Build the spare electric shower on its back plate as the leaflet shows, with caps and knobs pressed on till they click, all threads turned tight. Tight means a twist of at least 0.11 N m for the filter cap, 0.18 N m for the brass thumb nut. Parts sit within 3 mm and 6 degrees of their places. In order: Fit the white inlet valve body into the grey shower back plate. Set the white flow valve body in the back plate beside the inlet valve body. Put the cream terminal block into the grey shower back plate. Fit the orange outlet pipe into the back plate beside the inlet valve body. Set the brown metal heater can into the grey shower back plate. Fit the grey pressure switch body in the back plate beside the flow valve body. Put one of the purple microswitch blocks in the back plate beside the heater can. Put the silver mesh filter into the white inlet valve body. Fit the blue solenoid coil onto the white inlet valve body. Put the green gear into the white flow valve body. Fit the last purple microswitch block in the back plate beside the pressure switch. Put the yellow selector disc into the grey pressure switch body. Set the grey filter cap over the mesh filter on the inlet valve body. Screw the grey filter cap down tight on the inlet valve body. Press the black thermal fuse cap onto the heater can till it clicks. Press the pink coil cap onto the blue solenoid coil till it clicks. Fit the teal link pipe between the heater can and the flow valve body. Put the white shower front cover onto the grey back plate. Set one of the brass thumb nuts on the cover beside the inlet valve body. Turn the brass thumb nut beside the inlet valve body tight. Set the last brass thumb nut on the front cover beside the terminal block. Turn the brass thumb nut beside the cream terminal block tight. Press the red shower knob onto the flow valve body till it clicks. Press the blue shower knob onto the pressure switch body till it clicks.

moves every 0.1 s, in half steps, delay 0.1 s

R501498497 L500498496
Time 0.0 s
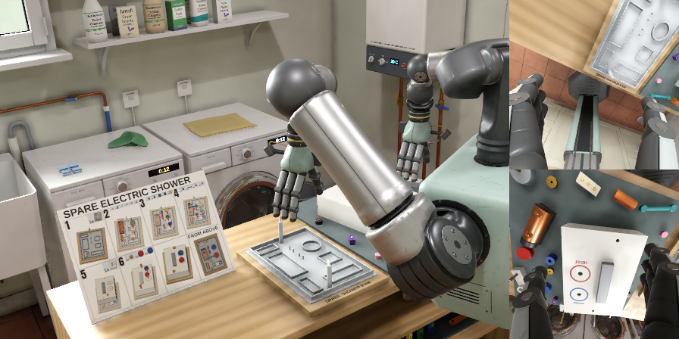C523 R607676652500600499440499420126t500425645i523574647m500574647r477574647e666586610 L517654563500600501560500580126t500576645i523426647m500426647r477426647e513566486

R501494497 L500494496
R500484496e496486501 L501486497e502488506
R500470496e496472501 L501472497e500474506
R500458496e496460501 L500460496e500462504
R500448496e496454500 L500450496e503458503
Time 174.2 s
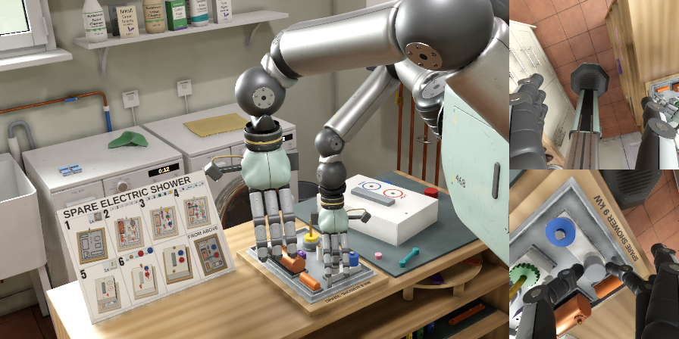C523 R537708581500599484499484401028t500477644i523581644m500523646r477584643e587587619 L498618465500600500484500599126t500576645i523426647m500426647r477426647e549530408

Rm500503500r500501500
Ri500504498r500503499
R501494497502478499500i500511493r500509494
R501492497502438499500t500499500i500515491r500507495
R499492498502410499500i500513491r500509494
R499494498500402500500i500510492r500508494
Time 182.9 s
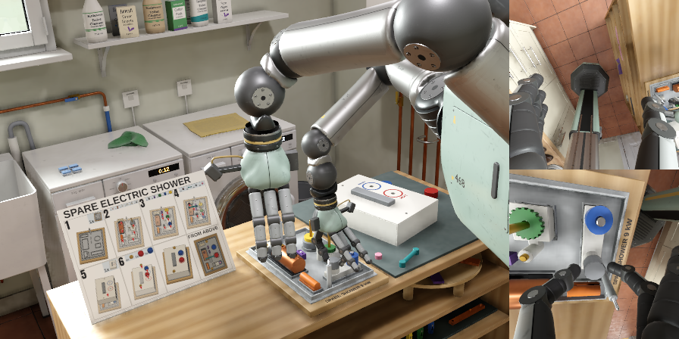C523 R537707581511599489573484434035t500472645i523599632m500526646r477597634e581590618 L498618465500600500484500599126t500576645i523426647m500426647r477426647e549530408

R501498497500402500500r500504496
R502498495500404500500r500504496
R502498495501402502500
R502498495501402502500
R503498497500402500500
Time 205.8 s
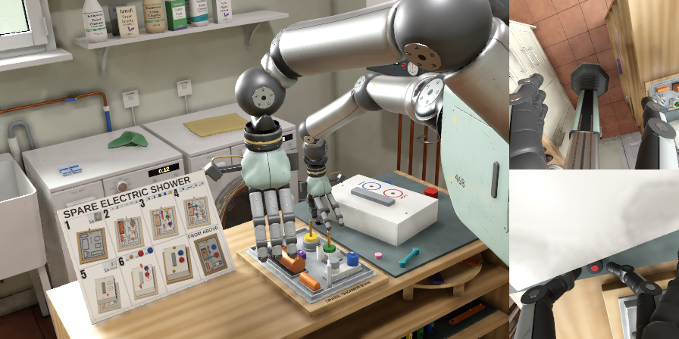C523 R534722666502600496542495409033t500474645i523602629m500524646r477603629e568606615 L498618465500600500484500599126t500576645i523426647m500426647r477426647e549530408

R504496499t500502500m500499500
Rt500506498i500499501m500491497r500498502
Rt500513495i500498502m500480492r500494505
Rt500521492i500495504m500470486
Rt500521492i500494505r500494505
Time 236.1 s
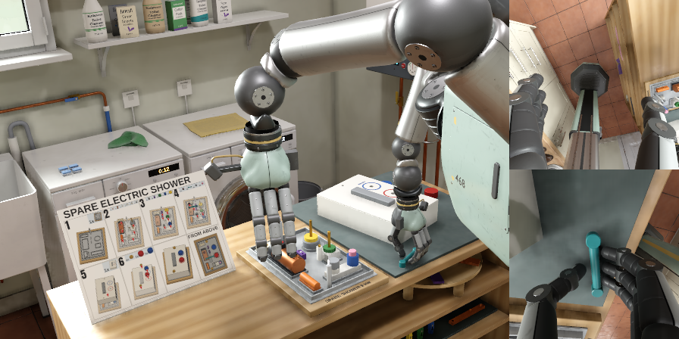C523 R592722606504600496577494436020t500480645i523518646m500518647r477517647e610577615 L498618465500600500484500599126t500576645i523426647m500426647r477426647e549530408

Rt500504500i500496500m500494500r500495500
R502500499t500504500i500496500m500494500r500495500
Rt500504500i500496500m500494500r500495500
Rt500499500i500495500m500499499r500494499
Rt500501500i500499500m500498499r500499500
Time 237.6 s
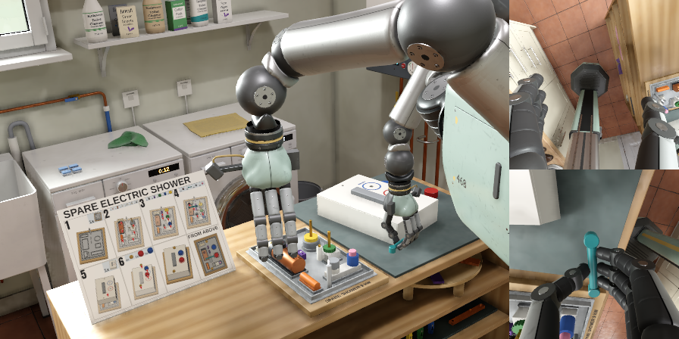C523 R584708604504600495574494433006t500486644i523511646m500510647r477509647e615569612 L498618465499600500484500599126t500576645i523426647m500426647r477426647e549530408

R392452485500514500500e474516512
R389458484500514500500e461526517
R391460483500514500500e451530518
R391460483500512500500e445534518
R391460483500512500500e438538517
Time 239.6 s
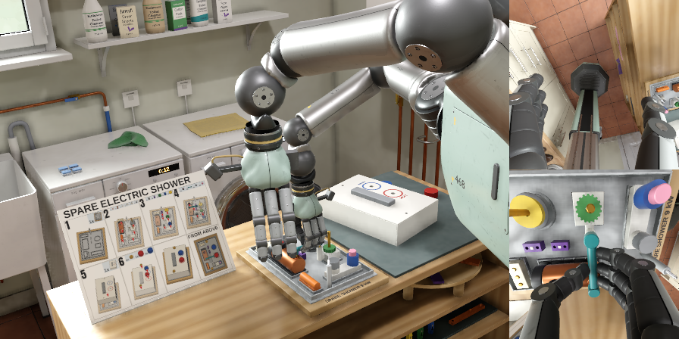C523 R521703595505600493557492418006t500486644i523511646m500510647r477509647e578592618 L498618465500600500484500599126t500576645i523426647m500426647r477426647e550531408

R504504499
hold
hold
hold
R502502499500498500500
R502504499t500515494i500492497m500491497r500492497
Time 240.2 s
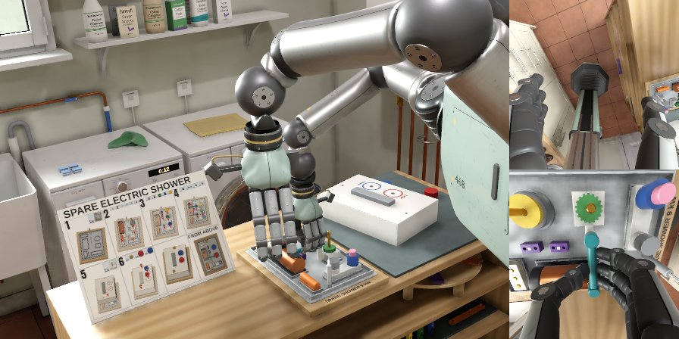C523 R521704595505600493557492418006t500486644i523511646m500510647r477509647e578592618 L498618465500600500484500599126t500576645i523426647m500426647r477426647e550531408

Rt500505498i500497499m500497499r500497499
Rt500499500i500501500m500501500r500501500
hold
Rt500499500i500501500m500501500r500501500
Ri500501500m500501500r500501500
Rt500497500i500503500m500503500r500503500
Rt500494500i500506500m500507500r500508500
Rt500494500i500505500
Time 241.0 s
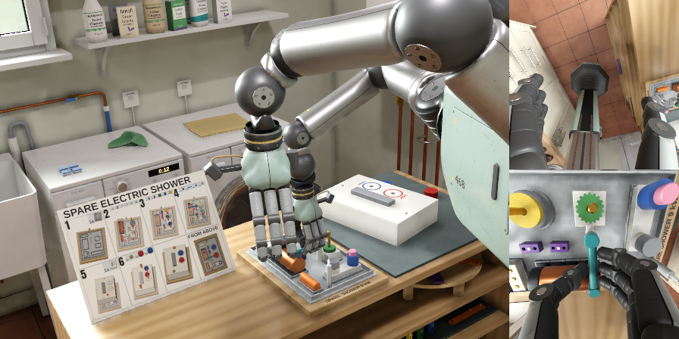C523 R521705595505600493558492419013t500483645i523514647m500513647r477512647e577592618 L498618465500600500484500599126t500576645i523426647m500426647r477426647e550531408

Rt500496500m500505499
R503494497t500499500r500502500
R504472499t500501500
R506448504500504500500
R526440529500518500500
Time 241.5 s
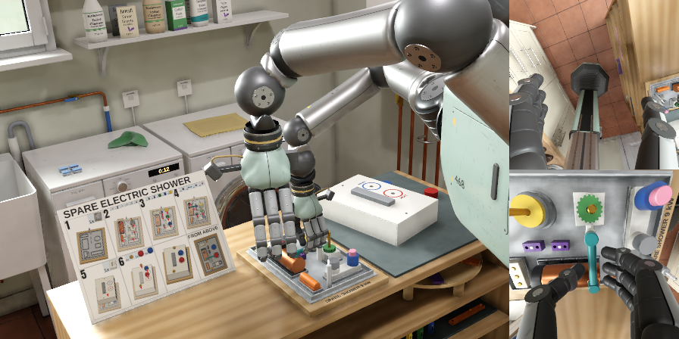C523 R521701595505600493558492419022t500479645i523518647m500519646r477519647e578592618 L498618465500600500484500599126t500576645i523426647m500426647r477426647e550531408

R549444558502534499500t500498500i500503500m500502500r500502499
R569460581504546499500t500495500i500506500m500505500r500506499e577456501
R580480594504554499500t500491500i500509500m500509500r500509500
R583492602502560499500t500491500i500509500m500509500r500510500
R583496603503560501500t500493500i500507500
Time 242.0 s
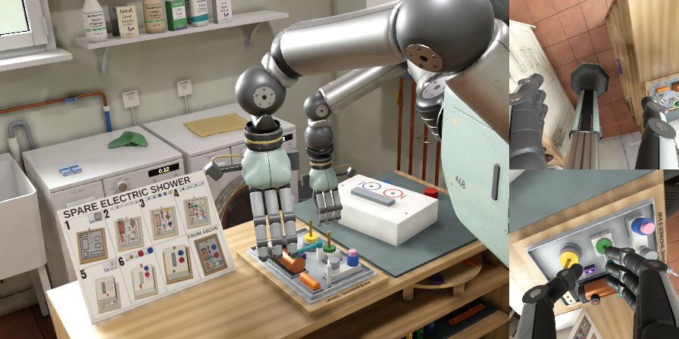C523 R534691612503600494528493404030t500476645i523523647m500523646r477523646e595581618 L498618465500600500484500599126t500576645i523426647m500426647r477426647e550531408

R582498600504558500500r500504500
R582498600504558500500e548490491
R582498600503558501500
R584498601501558502500
R583498597502556499500
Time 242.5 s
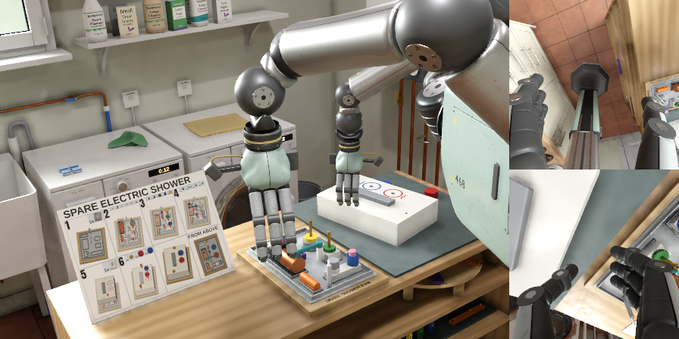C523 R558691643500600495468496405043t500469645i523530647m500529646r477530646e610575615 L498618465500600500484500599126t500576645i523426647m500426647r477426647e549531408

R579500597502556499500
R569506581503548501500
R557512568503540501500
R538520544500526500500
R522524524500514500500
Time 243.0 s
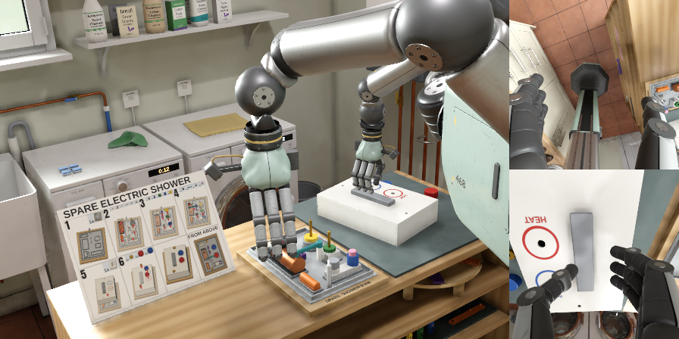C523 R576693666498600497430496429043t500469645i523530647m500530646r477530646e613577615 L498618465500600500484500599126t500576645i523426647m500426647r477426647e549531408

R509516507502506499500
hold
hold
hold
hold
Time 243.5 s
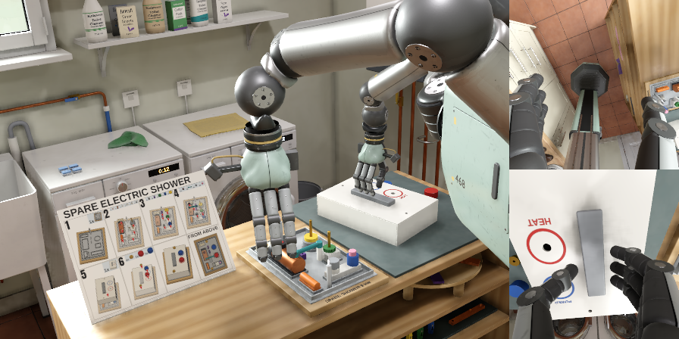C523 R577697668498600497427496432043t500469645i523530647m500530646r477530646e611580616 L498618465500600500484500599126t500576645i523426647m500426647r477426647e549531408

hold
R502514499501500502500
R502530499
R502530499501500502500
R501520497t500502500i500498500m500499500r500499500
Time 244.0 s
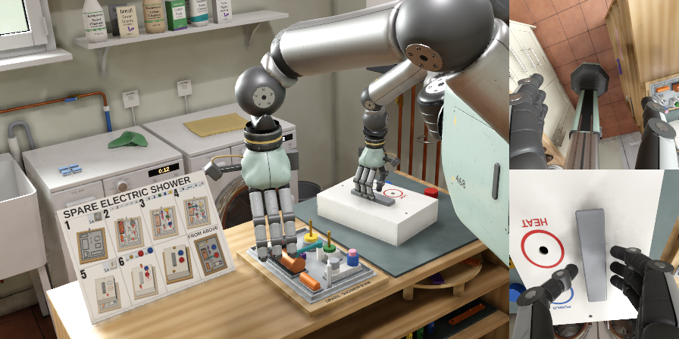C523 R577701668497600497427496432043t500469645i523530647m500530646r477530646e610582616 L498618465500600500484500599126t500576645i523426647m500426647r477426647e549531408

R503510497t500505500i500494500m500495500r500495500
Rt500508500i500491500m500492500r500492500
R503498497t500505500i500495500m500495500r500494500
Rt500505500i500498500m500495500r500495500
Rt500500501i500501500m500501500r500495500
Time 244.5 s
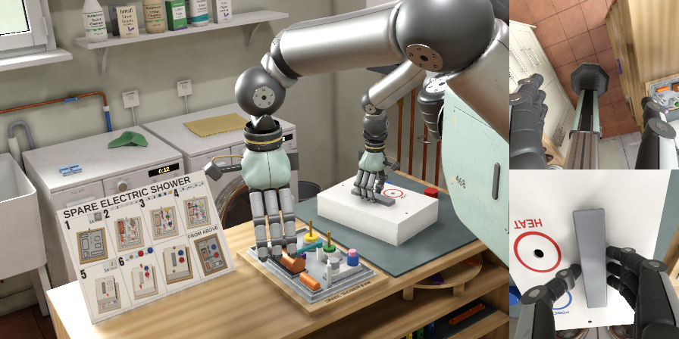C523 R577703668497600497427496432032t500474645i523524647m500524647r477524647e610583617 L498618465500600500484500599126t500576645i523426647m500426647r477426647e549531408

Rt500515495i500491497m500493498r500493498
Rt500530487i500483495m500484495r500485495
R501496497t500540477i500477491m500478492r500478491
R501474497i500478492e507492497
R500448496i500477492m500478492r500477492e519480493
R494420485r500477491
R481404471500502500500
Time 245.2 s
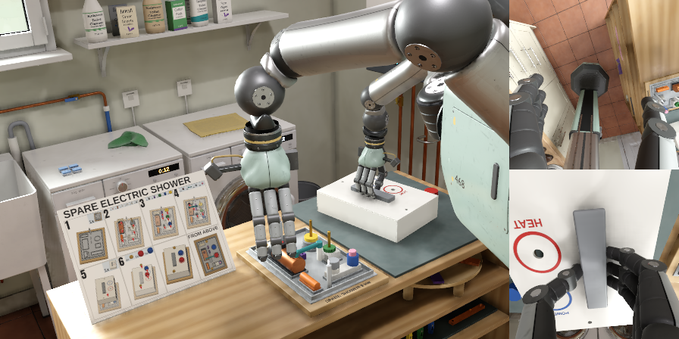C523 R577698668497600497427496432027t500477644i523522646m500522646r477522646e612581616 L498618466500600500484500599126t500576645i523426647m500426647r477426647e550531408

R460406451500504500500
R443420432500506500500
R430442420500506500500
R423460413500506500500e498500501
R422472410498506501500
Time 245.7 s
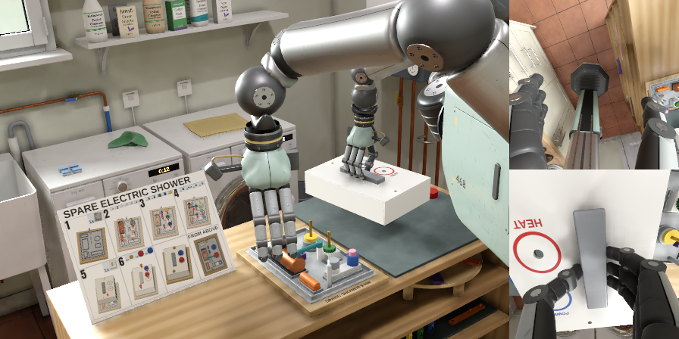C523 R567678656497600498425496435027t500477644i523522646m500522646r477522646e618570612 L498618465500600500484500599126t500576645i523426647m500426647r477426647e550531408

R421474408498508501500
R421474408500508500500
R421472408500506500500e454502513
R420472406500506500500e445492512
R423474409498508501500e433488510
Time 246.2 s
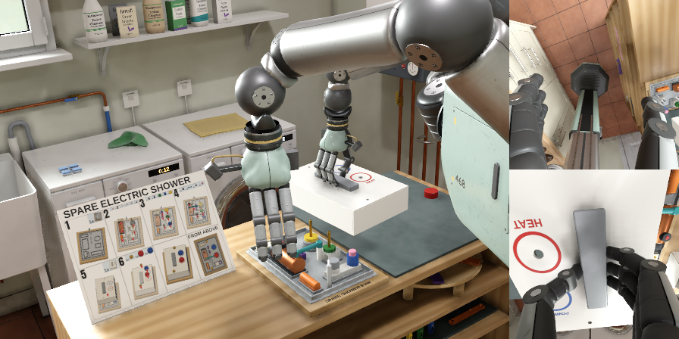C523 R542670629497600498420496440027t500477644i523522646m500522646r477522646e612572614 L498618465500600500484500599126t500576645i523426647m500426647r477426647e549531408

R422476410498508501500e424484507
R426484415500506500500e424494507
R437500423500506500500e426508506
R450512440e436522507
R472524464
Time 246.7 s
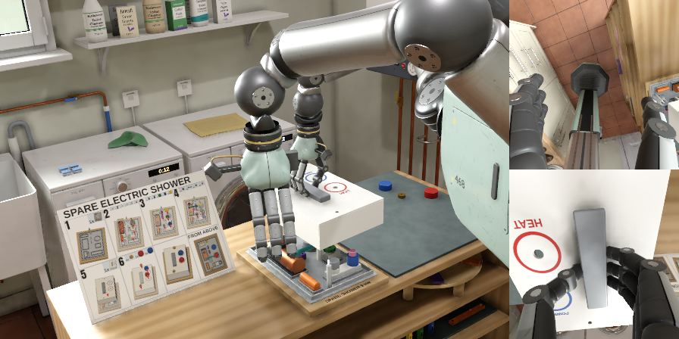C523 R522667606497600498416497445027t500477644i523522646m500522646r477522646e593570616 L498618465500600500484500599126t500576645i523426647m500426647r477426647e549530408

R489528483
R500518496501502502500
hold
R506494498500500500500
R503494497
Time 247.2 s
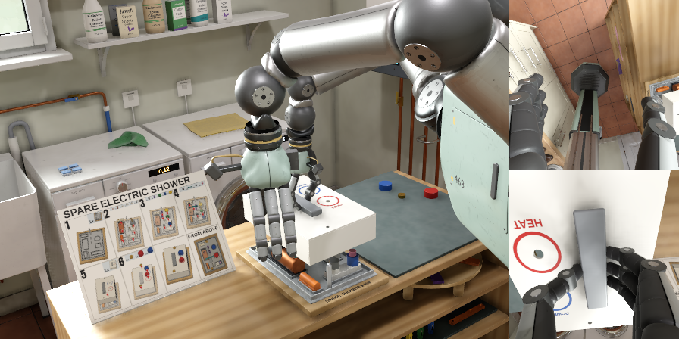C523 R518673601497600498415496447027t500477644i523522646m500522646r477522646e588574617 L498618465500600500484500599126t500576645i523426647m500426647r477426647e550530408

hold
hold
R503502497498500501500
R504510494
R504530494498500501500
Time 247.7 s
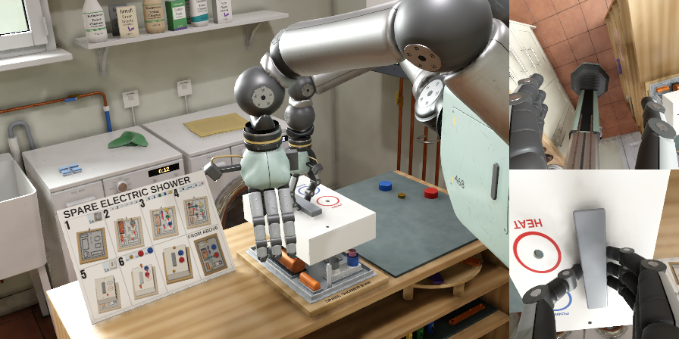C523 R517673601497600497416496446027t500477644i523522646m500522646r477522646e587574617 L498618465500600500484500599126t500576645i523426647m500426647r477426647e550530408

R504550494
R504558499
R502556499
R504546499
R503534497
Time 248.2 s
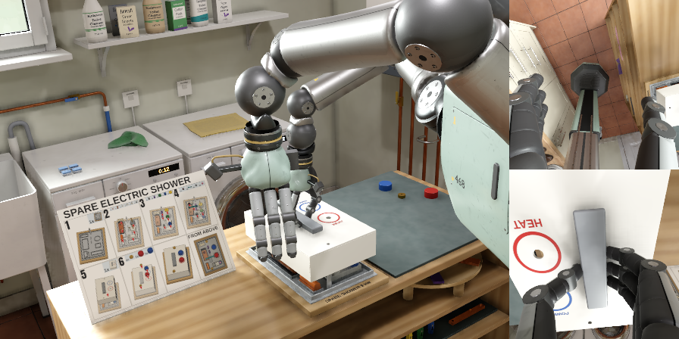C523 R518687600497600496416495447027t500477644i523522646m500522646r477522646e584578617 L498618465500600500484500599126t500576645i523426647m500426647r477426647e550530408

R504522499
R503512497
R503504497
hold
hold
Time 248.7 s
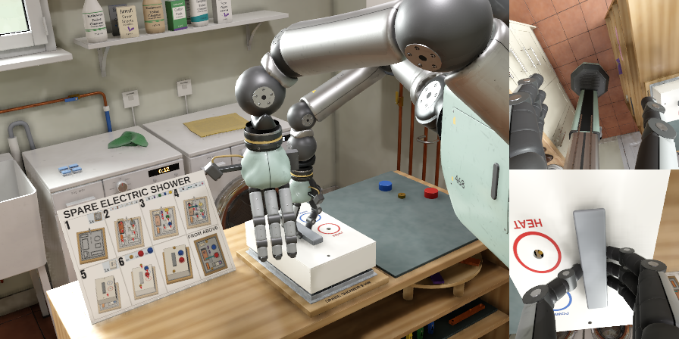C523 R518694600497600496416495447027t500477644i523522646m500522646r477522646e582581617 L498618465500600500484500599126t500576645i523426647m500426647r477426647e550530408

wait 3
R503494497
hold
R504494499
hold
hold
R503498497
R502500499
R502502499
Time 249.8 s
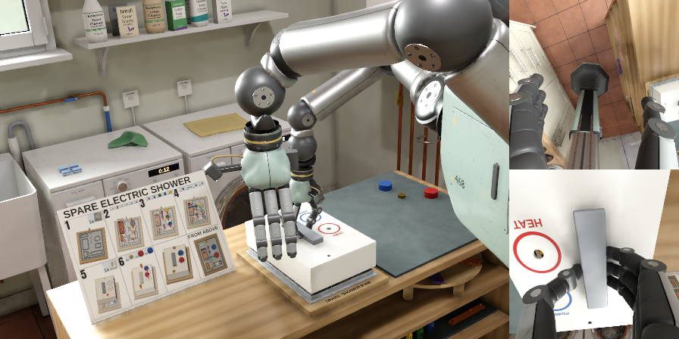C523 R518694600497600496416495447027t500477644i523522646m500522646r477522646e582581617 L498618465500600500484500599126t500576645i523426647m500426647r477426647e550530408

R504502499
R504504499
R504504499
R503504497
R503504497
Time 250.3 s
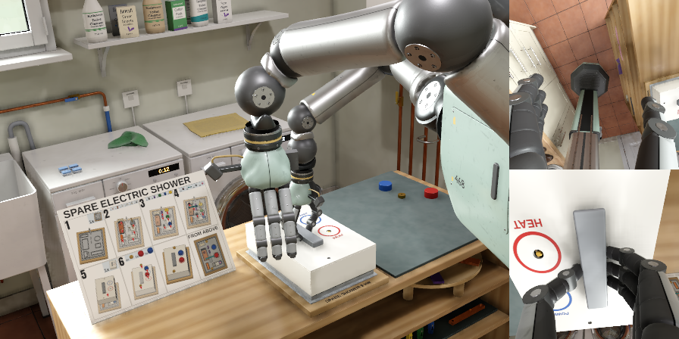C523 R518696600497600496416495447027t500477644i523522646m500522646r477522646e581582618 L498618465500600500484500599126t500576645i523426647m500426647r477426647e550530408

R503504497
R504504499t500537480i500476491
hold
hold
hold
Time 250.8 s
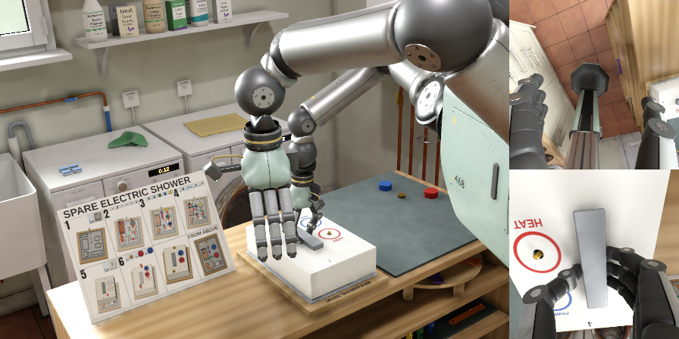C523 R518698600497600496416495447027t500477644i523522646m500522646r477522646e580583618 L498618465500600500484500599126t500576645i523426647m500426647r477426647e550530408

R501500497
R501504497
R503506497
R504504499501500502500t500529486i500482493m500483494r500482493
R502500499t500511497i500494499m500494499r500494499
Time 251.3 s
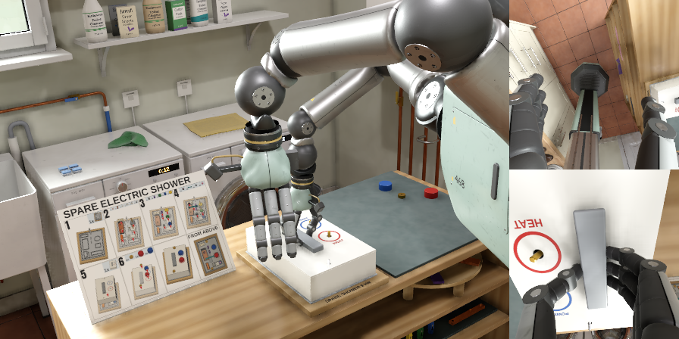C523 R518700600496600496416495447027t500477644i523522646m500522646r477522646e580584618 L498618465500600500484500599126t500576645i523426647m500426647r477426647e550530408

Rt500499500i500501500m500501500r500501500
hold
Rm500501500r500501500
Rt500499500i500501500
Rt500497500i500503500m500503500r500503500
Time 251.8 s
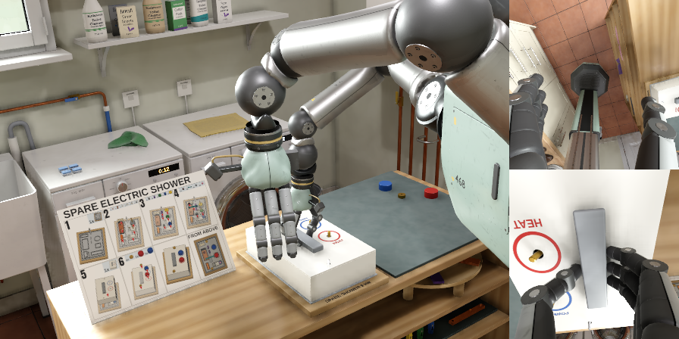C523 R518700600496600496416495447032t500475644i523524647m500524646r477524647e580584618 L498618465500600500484500599126t500576645i523426647m500426647r477426647e549530408

Rt500494500i500506500m500505500r500506500
Rt500493501i500505500m500505500
Rt500492501i500503500m500503500r500503500
R504496499t500493501
R507476502t500493501
R509454512500502500500t500499501i500498500m500498500r500498500
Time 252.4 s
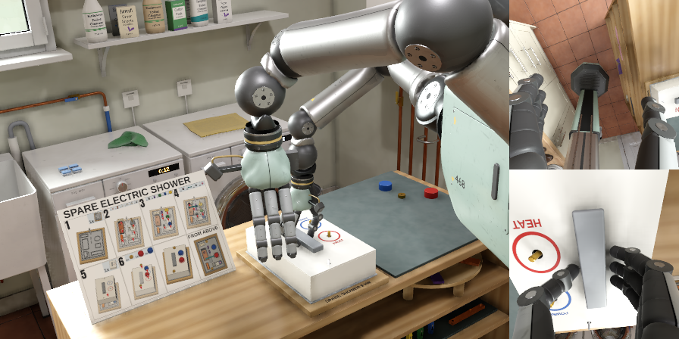C523 R518699600496600496416495447042t500469645i523529647m500529647r477530647e580584618 L498618465500600500484500599126t500576645i523426647m500426647r477426647e550530408

R520442537500510500500t500503500
R534444568499518498500t500518495i500491498m500491498r500491498
R546462594499522498500t500502500i500497500m500498500r500497500
R549478608501524497500t500501500i500499500r500499500
R551490613501524497500t500497502
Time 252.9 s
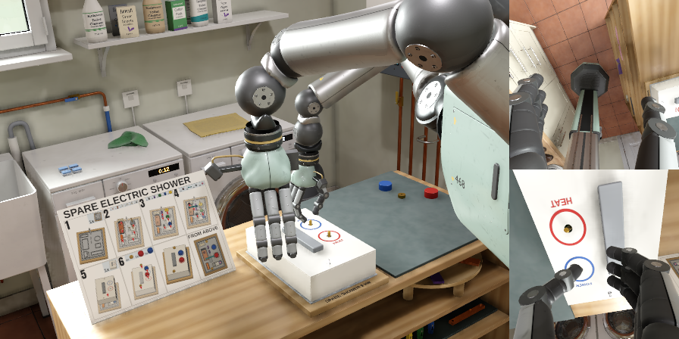C523 R524687614497600497410495457031t500475643i523524646m500524646r477524646e588572616 L498618465500600500484500599126t500576645i523426647m500426647r477426647e550530408

R551494615501526497500
R552494611502526499500e511500500
R553492613502526499500
R552492611502526499500
R552494611501526497500
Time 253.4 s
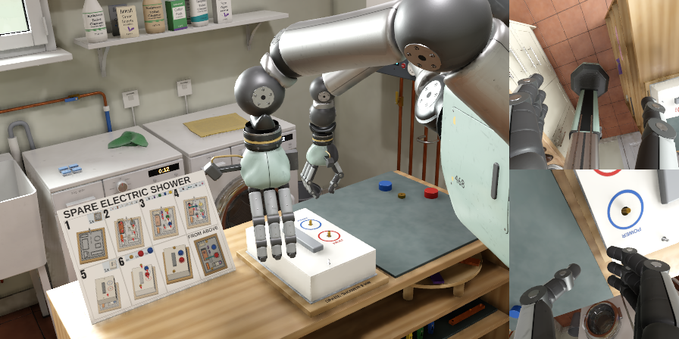C523 R537686646498600498402497479036t500472645i523525647m500526646r477526646e593569615 L498618465500600500484500599126t500576645i523426647m500426647r477426647e549530408

R549498608501524497500
R547504602504522499500
R536518580504518499500
R527526554502512499500
R515518524502506499500
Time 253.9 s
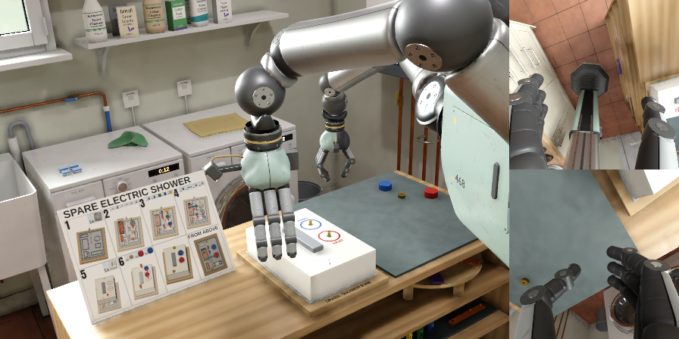C523 R548686673499600499400499500036t500472645i523525647m500526646r477526646e587577617 L498618465500600500484500599126t500576645i523426647m500426647r477426647e549530408

hold
hold
hold
hold
hold
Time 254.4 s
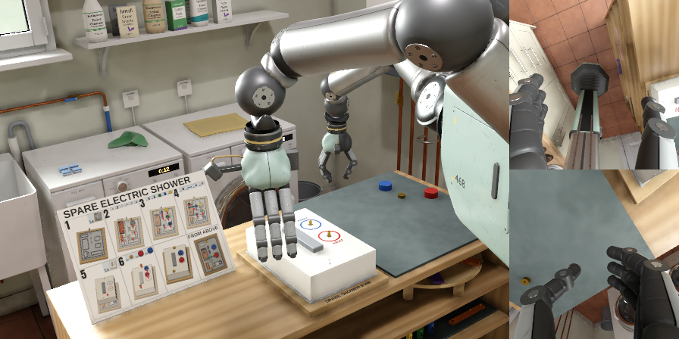C523 R551690678500600500400500504036t500472645i523525647m500526646r477526646e585580618 L498618465500600500484500599126t500576645i523426647m500426647r477426647e550530408

R502500499
R501500497
R501500497
hold
hold
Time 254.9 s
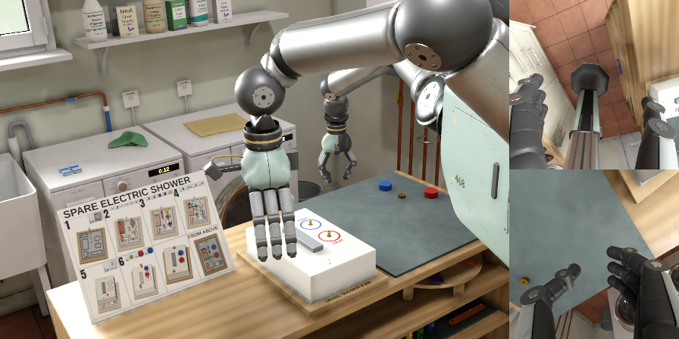C523 R551690678500600500400500504036t500472645i523525647m500526646r477526646e585580618 L498618465500600500484500599126t500576645i523426647m500426647r477426647e549530408

hold
B497497495
B488489481
B476479463
B467472450
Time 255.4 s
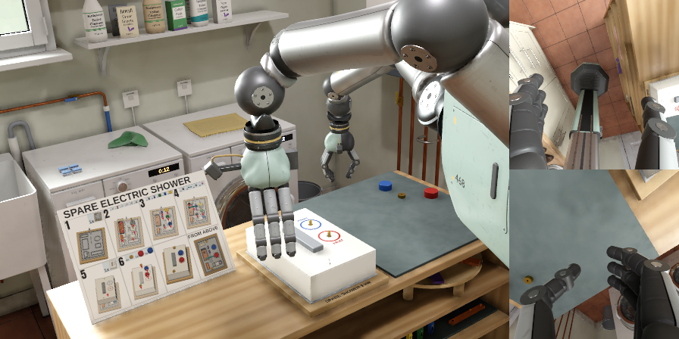C523 R556690680500600500400500506036t500472645i523526647m500526646r477526646e590580621 L498619468500600501487499599126t500576645i523426647m500426647r477426647e550530412

B464470446
B469474453
B478482467
B491493486
hold
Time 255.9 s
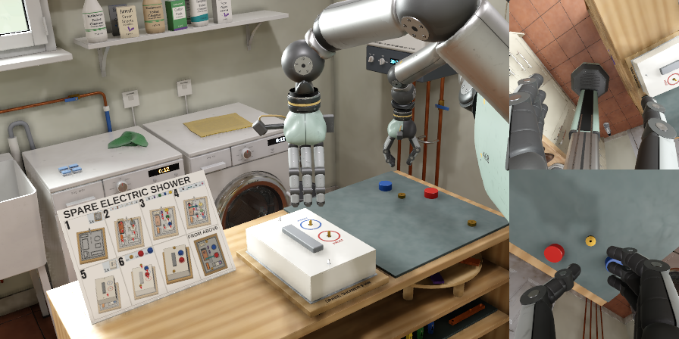C523 R610692707499600499403499523036t500472645i523526647m500526646r477526646e630580639 L518617509499600499504501600126t500576645i523426647m500426647r477426647e554530440

hold
hold
hold
hold
hold
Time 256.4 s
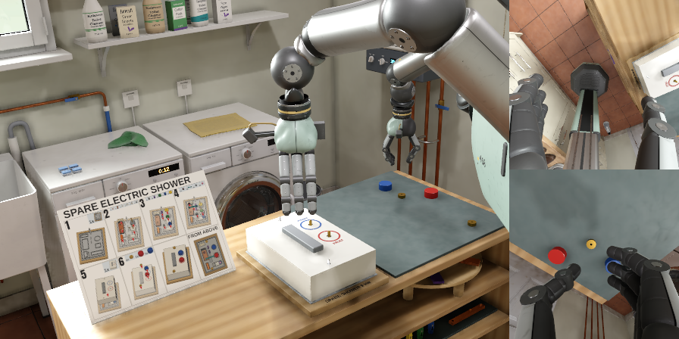C523 R606690703500600500403500523036t500472645i523526647m500526646r477526646e629581638 L513619504500600501504499600126t500576645i523426647m500426647r477426647e554531440

hold
hold
hold
R500496496i500501500r500501500 L500500496
Rt500492503i500514503m500508503r500511502
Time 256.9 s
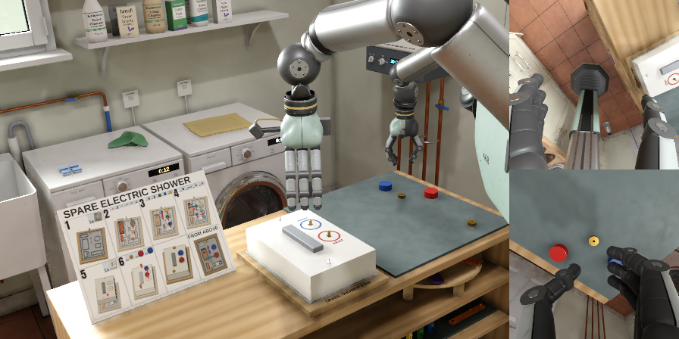C523 R608690704500600500403500523036t500472645i523526647m500526646r477526646e630580639 L515618506500600500504500600126t500576645i523426647m500426647r477426647e554531440

Rt500476505i500539502m500524504r500533504
Rt500464503i500556494m500539502r500560493
Rt500461498i500561482m500540497r500563482
Ri500537485r500545480
Rt500481495i500519489
